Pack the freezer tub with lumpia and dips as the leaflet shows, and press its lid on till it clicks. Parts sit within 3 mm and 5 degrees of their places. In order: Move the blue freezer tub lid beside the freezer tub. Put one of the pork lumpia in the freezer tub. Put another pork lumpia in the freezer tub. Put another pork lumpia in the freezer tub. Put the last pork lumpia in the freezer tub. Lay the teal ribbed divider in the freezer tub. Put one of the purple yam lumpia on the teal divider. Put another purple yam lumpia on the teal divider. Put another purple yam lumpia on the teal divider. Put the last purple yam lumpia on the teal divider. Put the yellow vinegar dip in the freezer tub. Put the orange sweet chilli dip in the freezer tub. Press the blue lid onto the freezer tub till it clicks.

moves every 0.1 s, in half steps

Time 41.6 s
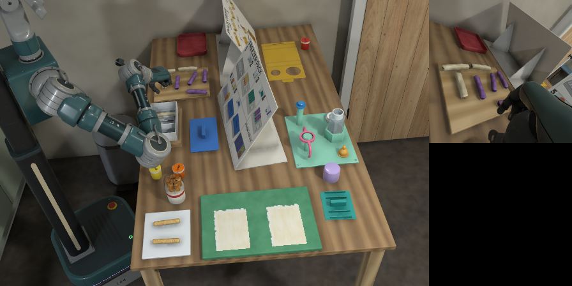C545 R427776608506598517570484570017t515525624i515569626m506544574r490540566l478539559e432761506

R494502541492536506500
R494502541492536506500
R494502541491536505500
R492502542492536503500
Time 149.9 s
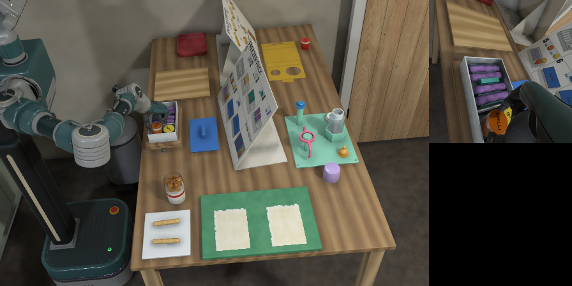C545 R426782557493599492567511574022t515521624i515572626m506545563r490543556l478542551e403710463

R498514501t500503500i500497500
Rt500499500i500501500
Rt500499500
Rt500498500i500502500
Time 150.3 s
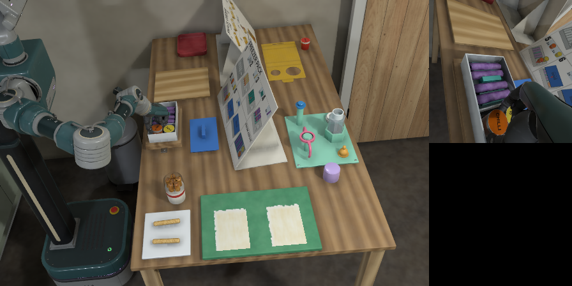C545 R426784557493599492567510574025t515520625i515574626m506545563r490543556l478542551e403711463

Rt500498500i500502500
Rt500496500i500505500m500499502r500499501l500499501
Rt500497500i500503500m500499505r500499502l500500503
Rm500498507r500498506l501498505
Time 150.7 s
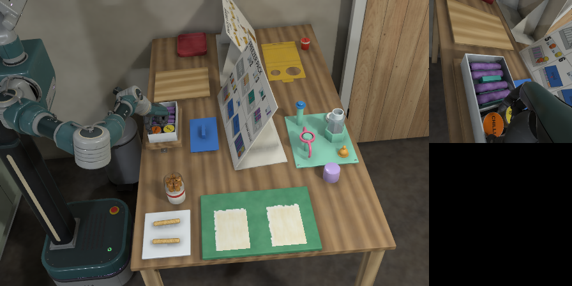C545 R426784557493599492567510574027t515518625i515576626m506544565r490542557l478541552e403711463

Rm500499507r500499504l500499503
Rm500500506r500498507l501498505
Rt501498500
Ri501502500m500500503r500499505l501499503
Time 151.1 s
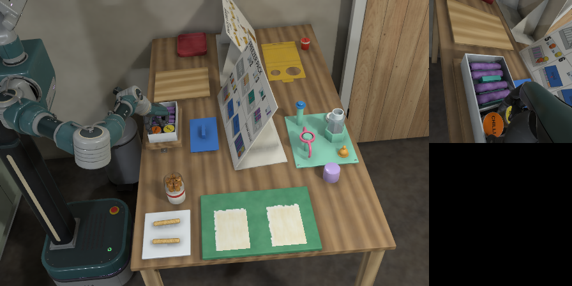C545 R426784557493599492567510574027t515517624i515576626m506543573r490540564l479539558e403711463

R497498502t501497500i501502499l500500502
Rm500500501
hold
Ri500503500
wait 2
R500476503i500503501
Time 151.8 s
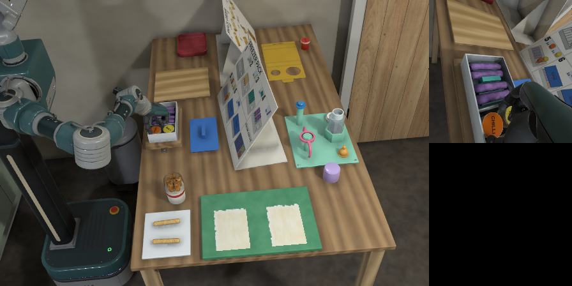C545 R426784557493599492567510574028t515517624i515577625m506543574r490540566l478539560e403711463

R502456503500504500500t501502500i500500501
R520454502500516497500t500505500i500492500
R537466502502528496500i500489500
R548480503502534496500t500505500i500495500e508490514
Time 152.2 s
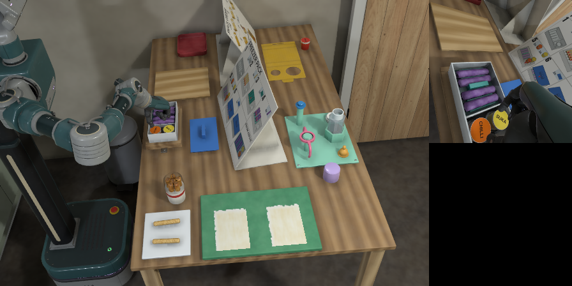C545 R430776557494600494575509566023t515519624i515572625m506543574r490540566l478539560e404707464

R549492505502536496500t500504500i500496500
R549498505502536496500t500504500
R549500505502536496500t500504500
R551502506501536494500t500503499i500496499r500500499
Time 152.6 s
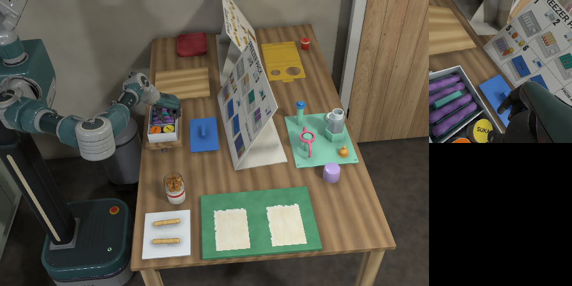C545 R442775558495600497590506544017t515524624i516569625m506543574r490540566l478539560e406707468

R553504507501536494500t500501500i500499500r499500500
R558508506502536496500t500503500i500497500e518508536
R563516506502536496500t500506499i500494499m500500498r500501498l500500498e517510535
R573530506501532494500t499500500i499500500m500501500r500501500l501500500e519522541
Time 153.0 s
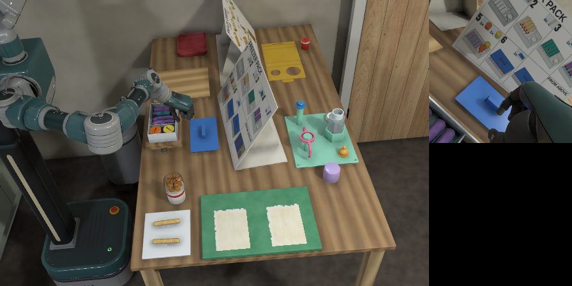C545 R455777559498600499598503518012t516527624i516566625m506543574r490540566l478539559e410709476

R576544507501526494500m500500501
R562542505502516496500m500500501r500500501
R541536504
R520518502i500501500
